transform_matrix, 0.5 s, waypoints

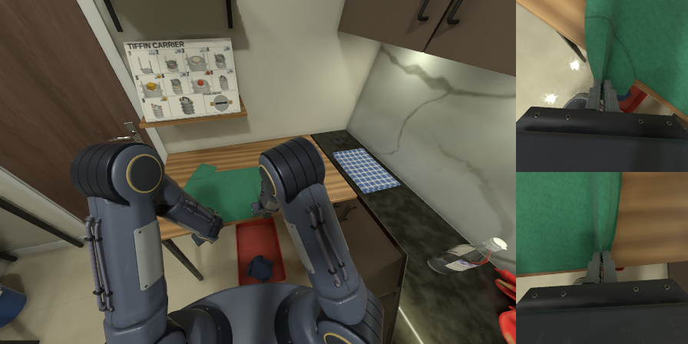R 479 -82 24, 42 4 -91, 9 -100 0, 3. L 393 164 24, 34 25 -91, 59 -81 0, 5. Base. Head -7 46. Camera 53 -9 723, 69 -8 -72, -12 -99 0
right matrix: 0.903 0.090 0.420 0.479 0.081 -0.996 0.038 -0.082 0.421 0.000 -0.907 0.024; gripper: 0.003
left matrix: 0.731 0.592 0.340 0.393 0.538 -0.806 0.247 0.164 0.420 0.002 -0.907 0.024; gripper: 0.005
base: 0.000 0.000 0.000
head: -0.120 0.798

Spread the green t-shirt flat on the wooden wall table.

right matrix: 0.900 0.123 0.417 0.462 0.111 -0.992 0.053 -0.090 0.421 -0.001 -0.907 0.024; gripper: 0.000
left matrix: 0.714 0.616 0.331 0.368 0.560 -0.787 0.257 0.153 0.419 0.002 -0.908 0.024; gripper: 0.007
